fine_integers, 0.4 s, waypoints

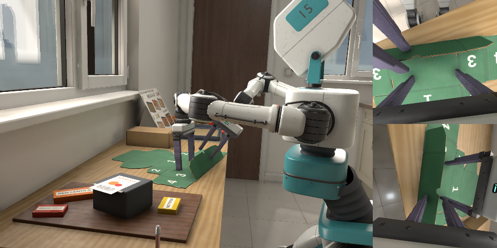R 464 -26 838, 51 11 -85, 85 7 52, 48. L 528 42 796, -8 -1 -100, -9 100 0, 127. Base. Camera -40 1168 1163, 45 -88 -16, -89 -46 3
46359,-2627,83757,18475,20385,6373,4773,52760,4218,79565,1449,-30529,73,12749,0,0,0

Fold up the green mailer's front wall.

45503,-3015,84121,19808,22457,6322,4776,52826,4373,79354,2136,-30108,566,12800,-12,2,-2
